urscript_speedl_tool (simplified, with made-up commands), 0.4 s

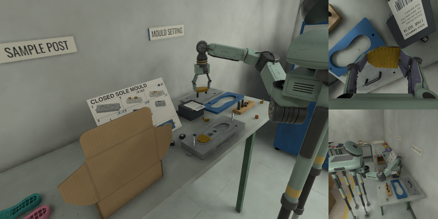R 209 381 1054, 0 100 0, -100 0 -9, 80. Base. Camera 531, -4 44 90, 100 9 0

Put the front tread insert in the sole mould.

speedl(in_tool([0.000, 0.000, 0.000, 0.00, 0.00, 0.00]), a=5)
rq_move(111)
set_base([-0.015, 0.035, 0.000])
